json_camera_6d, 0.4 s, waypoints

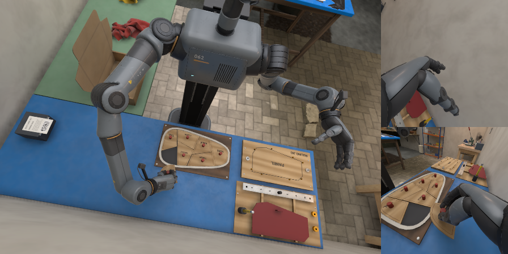R -110 218 864, -7 -10 99, 99 13 9, 9, tips 17 34 124, 25 61 124, 6 59 125, -13 41 61. L 469 88 609, -66 70 -26, -75 -65 14, 96, tips 17 13 122, 29 -106 123, 6 -107 125, -18 -107 121. Base. Camera 992, 13 -37 -92
{"right": {"position": [-0.110, 0.218, 0.864], "rotation": [0.133, -0.988, -0.085, 0.988, 0.126, 0.086], "gripper": 0.009, "thumb": [0.017, 0.034, 0.124], "index": [0.025, 0.061, 0.124], "middle": [0.006, 0.059, 0.125], "ring": [-0.013, 0.041, 0.061]}, "left": {"position": [0.469, 0.088, 0.609], "rotation": [0.073, -0.283, -0.956, -0.747, -0.651, 0.135], "gripper": 0.096, "thumb": [0.017, 0.013, 0.122], "index": [0.029, -0.106, 0.123], "middle": [0.006, -0.107, 0.125], "ring": [-0.018, -0.107, 0.121]}, "base": [0.000, 0.000, 0.000]}

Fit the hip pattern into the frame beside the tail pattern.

{"right": {"position": [-0.109, 0.193, 0.873], "rotation": [-0.263, -0.954, -0.144, 0.926, -0.291, 0.241], "gripper": 0.000, "thumb": [0.017, 0.041, 0.122], "index": [0.025, 0.059, 0.124], "middle": [0.006, 0.055, 0.123], "ring": [-0.013, 0.041, 0.061]}, "left": {"position": [0.470, 0.088, 0.609], "rotation": [0.074, -0.283, -0.956, -0.746, -0.651, 0.136], "gripper": 0.096, "thumb": [0.017, 0.013, 0.122], "index": [0.029, -0.106, 0.124], "middle": [0.006, -0.107, 0.125], "ring": [-0.018, -0.107, 0.121]}, "base": [0.000, 0.000, 0.000]}
